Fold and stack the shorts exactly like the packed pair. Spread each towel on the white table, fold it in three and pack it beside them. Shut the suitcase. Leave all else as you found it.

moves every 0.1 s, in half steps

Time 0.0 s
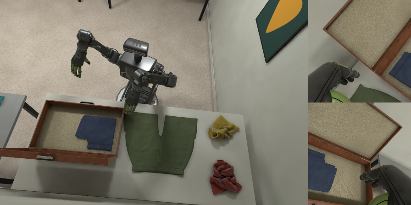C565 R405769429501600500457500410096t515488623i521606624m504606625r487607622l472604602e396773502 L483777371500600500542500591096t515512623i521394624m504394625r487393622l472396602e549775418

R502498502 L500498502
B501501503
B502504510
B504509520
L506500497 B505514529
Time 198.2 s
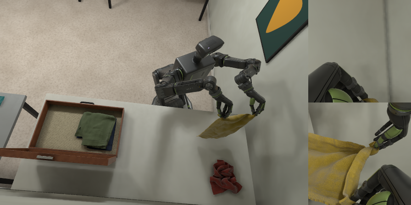C565 R618749346506567426599503510000t516539624i522554627m505546621r488547622l473549610e533758389 L671749351506567426422550539000t514461625i520446626m501450626r488453622l472451609e698759447

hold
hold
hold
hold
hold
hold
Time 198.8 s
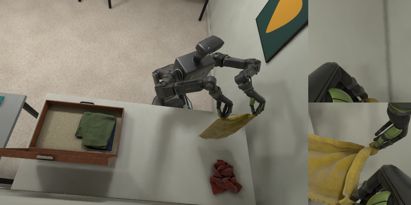C565 R618749346506567426599503510000t516539624i522554627m505546621r488547622l473549610e533758389 L671749351506567426422550539000t514461625i520446626m501450626r488453622l472451609e698759447

B500496497
B500488491
B499476484
B498466476
B498457470
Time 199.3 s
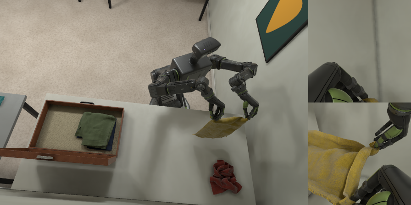C565 R601749341501567425600503504000t515539624i522554627m505546621r488547622l473549610e521758389 L654749343502567426424549543000t514461625i520446626m501450626r488453622l472451609e687759439

B497450465
B497446462
B497444460
B497445460
B496447462
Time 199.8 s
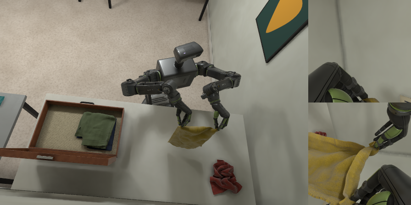C565 R551749331491567426599502490000t515539624i522554627m505546621r488547622l473549610e481758391 L604749325491568427432550554000t514461625i520446626m501450626r488453622l472451609e654759417

B497452466
L505496507 B498459471
Rt505534482 B498468477
B499477484
B500489492
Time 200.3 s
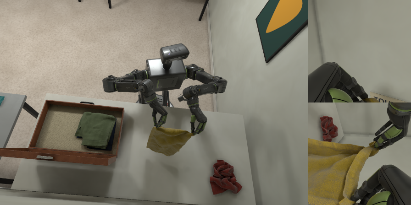C565 R521749330484567427598502481000t515540624i522554627m505546621r488547622l473549610e454757396 L573749319485567428437550559000t514461625i520446626m501450626r488453622l472451609e629760404

hold
hold
hold
hold
hold
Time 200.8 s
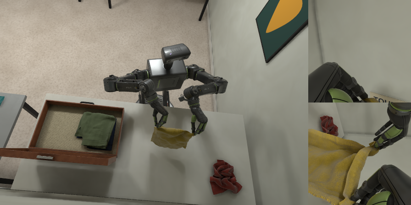C565 R522749330484567427598503481000t515540624i522554627m505546621r488547622l473549610e453758396 L574749319485567428437549560000t514461625i520446626m501450626r488453622l472451609e627759404

hold
hold
hold
L504498503
hold
